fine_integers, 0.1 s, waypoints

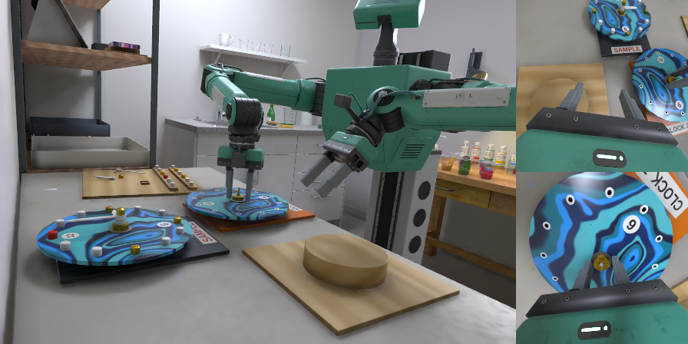R 541 16 53, 0 0 -100, -78 63 0, 38. L 508 270 139, 64 -17 -75, -26 -97 0, 70. Base. Camera 962 800 292, -51 -84 -19, -86 50 8
54112,1624,5349,13544,-28311,29,3811,50785,26992,13904,28252,-3746,10766,7000,0,0,0

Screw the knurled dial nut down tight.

54097,1547,5368,22445,-22015,-6,3811,50786,26989,13927,28259,-3748,10769,7000,-28,-11,-7
